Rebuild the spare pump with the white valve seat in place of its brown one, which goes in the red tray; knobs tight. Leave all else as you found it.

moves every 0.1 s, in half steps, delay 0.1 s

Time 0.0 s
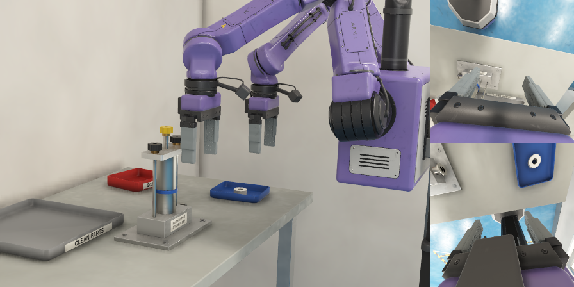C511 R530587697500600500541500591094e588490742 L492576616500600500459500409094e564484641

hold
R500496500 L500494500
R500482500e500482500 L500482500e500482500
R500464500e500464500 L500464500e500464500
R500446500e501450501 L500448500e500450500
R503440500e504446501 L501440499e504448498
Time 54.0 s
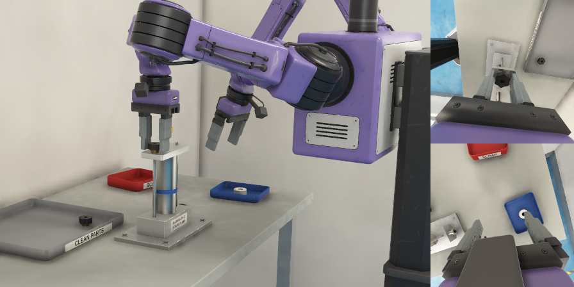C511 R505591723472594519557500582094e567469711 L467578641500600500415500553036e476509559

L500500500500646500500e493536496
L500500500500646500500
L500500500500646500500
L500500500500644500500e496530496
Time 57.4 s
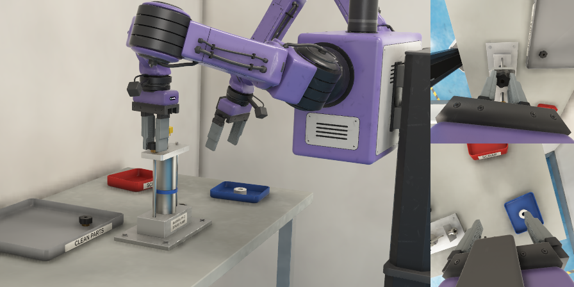C511 R505591723472594519557500582094e567469711 L467578641500600499413500549026e476510559

L500500500501354501500e510468504
L500500500501354501500
L500500500501354501500e512464508
L500500500501354501500
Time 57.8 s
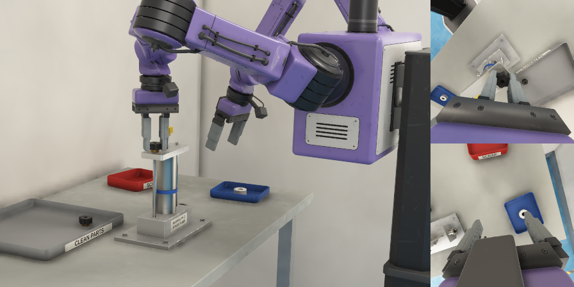C511 R505591723472594519557500582094e567469711 L467578641500600500407500463026e477504560

L500500500500354500500e516460512
L500500500500356500500
L500500500500356500500e521456516
L500500500500354500500
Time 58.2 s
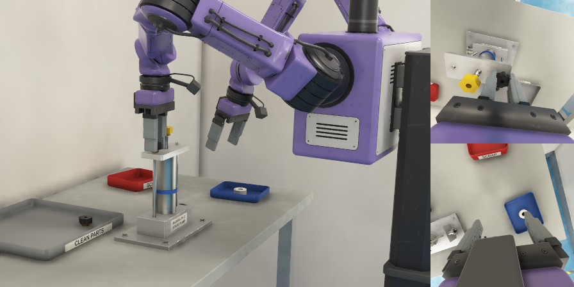C511 R505591723472594519557500582094e567469711 L467578641501600500471500404026e480496563

L500500500500354500500e524450524
L500500500500354500500e528450528
L500500500500354500500e531450531
L501500499500362500500
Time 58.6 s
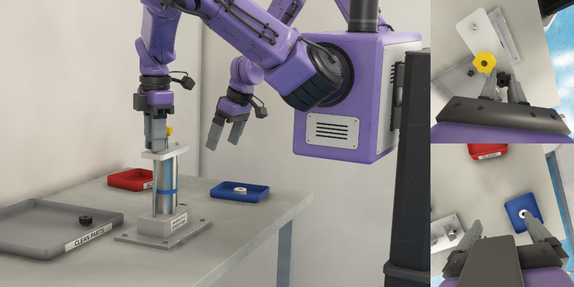C511 R505591723472594519557500582094e567469711 L467578641501600500557500418026e485487567

L500500500499404501500
L500500500499452501510
hold
hold
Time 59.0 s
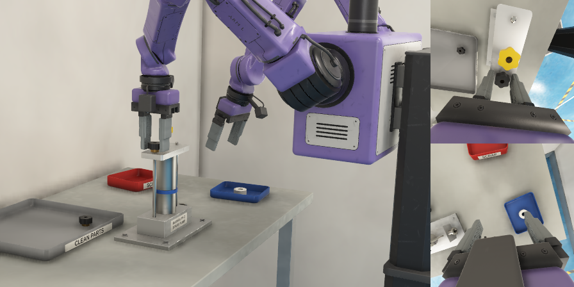C511 R505591723472594519557500582094e567469711 L467578641500600500591500459036e490480572

hold
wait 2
L500500500500550500500
L500500500500600500500e474536472
L501500499500636500500
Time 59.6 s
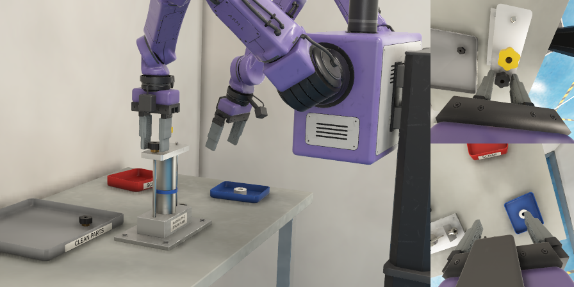C511 R505591723472594519557500582094e567469711 L467577641500600500588500452036e489480572

L500500500500644500500e464554462
L500500500500644500500
L500500500500644500500e469556472
L500500500500646500500
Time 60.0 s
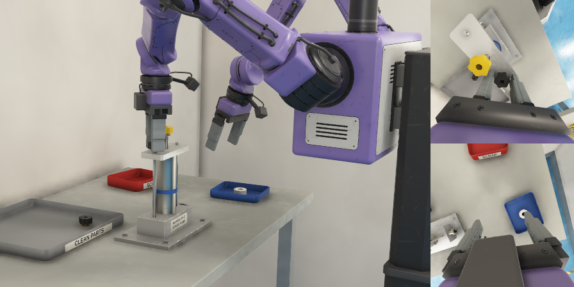C511 R505591723472594519557500582094e567469711 L467577641500600500522500402036e484489566

L500500500500646500500e478552480
L500500500500646500500
L499500499499644501500e482546487
L500500500499644501500
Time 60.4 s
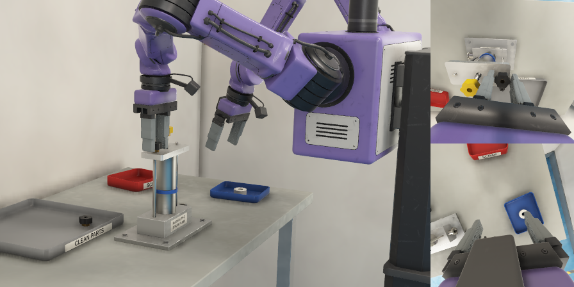C511 R505591723472594519557500582094e567469711 L467577641500600501437501422036e480498562

L500500500499646501500e485542489
L500500500500646500500
L500500500500646500500e488540492
L500500500500644500500
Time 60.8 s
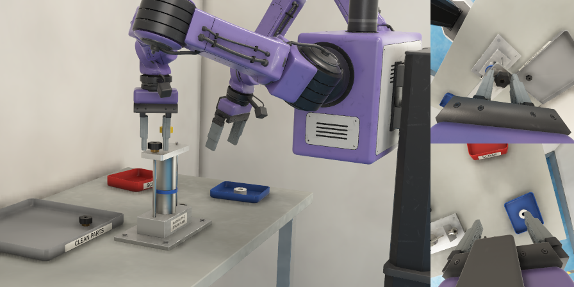C511 R505591723472594519557500582094e567469711 L467577641500600500400500500036e477505559

L500500500499646501500e491536495
L500500500499646501500
L500500500500646500500
L500500500500644500500e493534496
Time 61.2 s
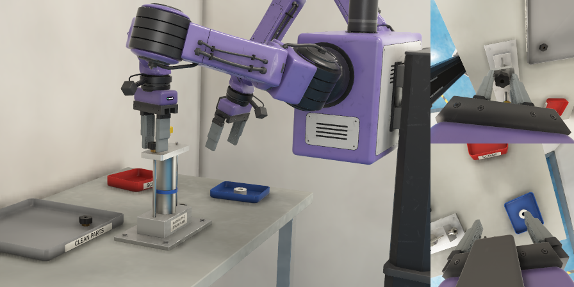C511 R505591723472594519557500582094e567469711 L467577641500600500438500578036e475511558

L500500500500646500500
L501502499500646500500
L501502499500646500500e496534496
L500500500500646500500
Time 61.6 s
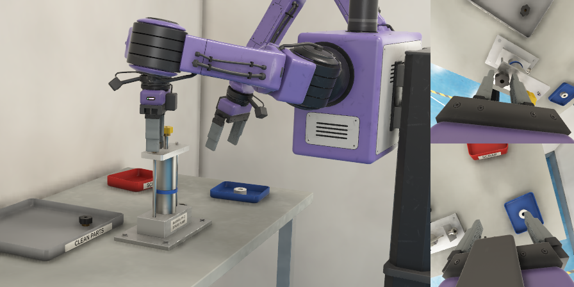C511 R505591723472594519557500582094e566469711 L467577641500600500523500597036e474517558

L500500500499646501500
L500498500500644500500e497528497
L501500501500644500500
L500500500500646500500
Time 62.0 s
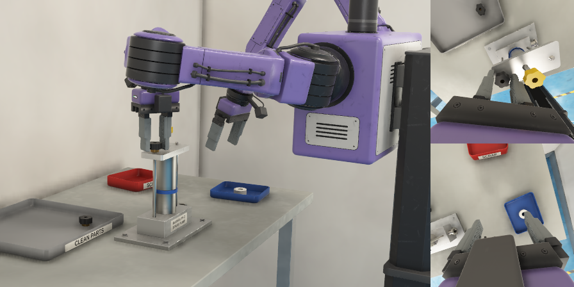C511 R505591723472594519557500582094e567469711 L467577641500600500590500543036e474522557

L500500500500638500500e497528503
L500500500500596500500
L500500500500548500464
L500500500
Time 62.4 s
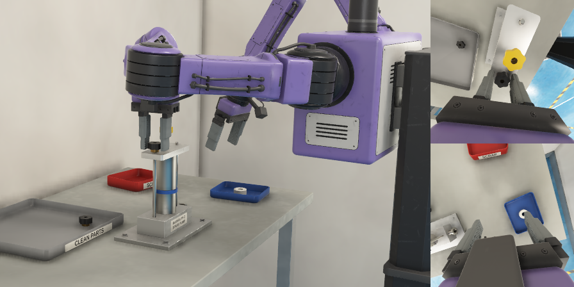C511 R505591723472594519557500582094e567469711 L467577641500600500593500464036e473527557

hold
hold
hold
hold
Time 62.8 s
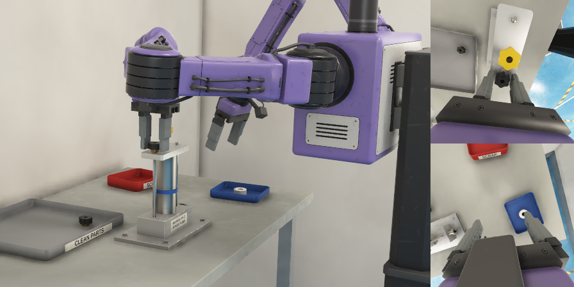C511 R505591723472594519557500582094e567469711 L467578641500600500591500458036e473527557

hold
hold
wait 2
L500500500500450500500
L500500500500400500500
